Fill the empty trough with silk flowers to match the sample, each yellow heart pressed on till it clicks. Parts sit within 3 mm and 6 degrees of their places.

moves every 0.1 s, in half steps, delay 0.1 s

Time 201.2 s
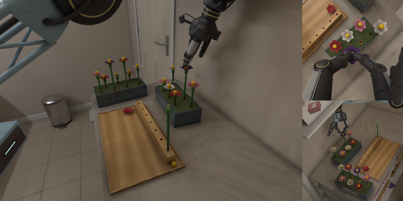C530 R540553419468593520548497588000t500489675i530619662m500509678r470615665e474487330

R499494502
R500490500i500501499
R500486500t500500499i500502498m500498498r500502498
R498486499t500492500i500504496m500508499r500506495
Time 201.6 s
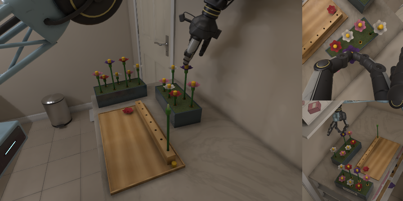C530 R540551420468593520548497588000t500489676i530619662m500508678r470616664e474487331

R498492499t500486500i500505495m500515500r500508494
Rm500514501
Rr500503497
Rr500501499
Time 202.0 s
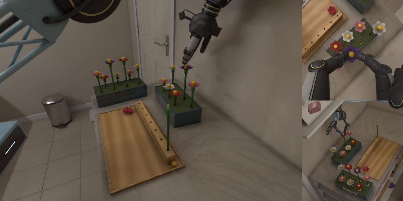C530 R540550420468593520548497588023t500476676i530624657m500522678r470624658e474487331

R501498498
R506490493499502502500
R511484484501502504500
R518492472504502507500
